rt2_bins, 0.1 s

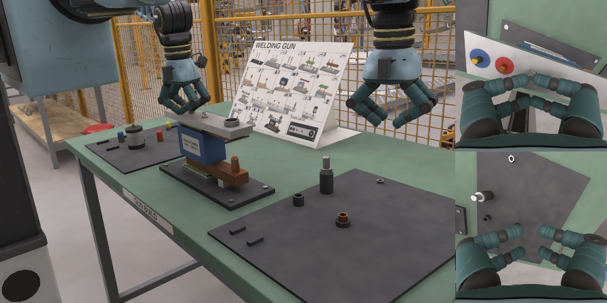R 460 -384 165, 0 0 -100, 32 -95 0, 18, tips 19 -17 109, 19 17 109, -19 17 109, -19 -17 109. L 315 51 148, 1 1 -100, 31 -95 0, 4, tips 19 10 108, 19 -10 108, -19 -5 108, -19 6 107. Base. Camera -129 -778 381, 52 79 -33, 81 -58 -9

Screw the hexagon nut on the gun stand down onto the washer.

0 128 128 128 128 128 128 214 128 128 128 128 128 128 128 128 128 128 128 128 128 131 128 127 128 82 255 128 128 128 128 128 128 128 128 128 128 128 128 128 128 128
